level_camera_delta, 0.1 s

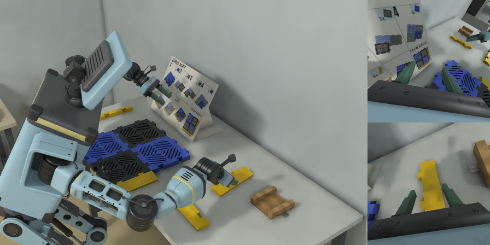R 154 1125 1452, 44 65 62, 66 23 -71, 66. L -111 987 1878, 76 57 -30, -36 1 -93, 66. Base. Camera 1978, -1 51 86, 100 3 0

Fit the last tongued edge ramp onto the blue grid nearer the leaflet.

R509508505500501500500 L500500500 B500500500
